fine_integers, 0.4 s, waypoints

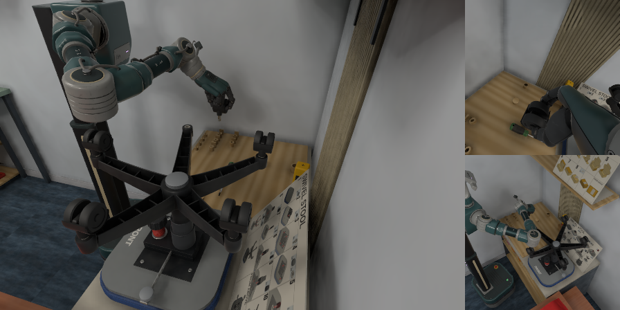R 493 -104 1057, 6 27 -96, 98 -20 1, 40, tips 15 19 124, 24 74 125, 6 74 125, -10 43 56, -22 42 51. Base. Camera 592 -955 1429, -5 82 -57, 100 7 2
49286,-10447,105704,-22821,-18724,-3309,3952,1490,1910,12440,2400,7350,12523,638,7374,12505,-982,4317,5560,-2193,4169,5062,0,0,0

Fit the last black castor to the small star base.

44441,-22414,113482,-22838,-18722,-3201,2465,1902,5963,10930,2174,5255,11926,548,5266,11703,-996,4254,5575,-2134,4119,5144,6,10,1
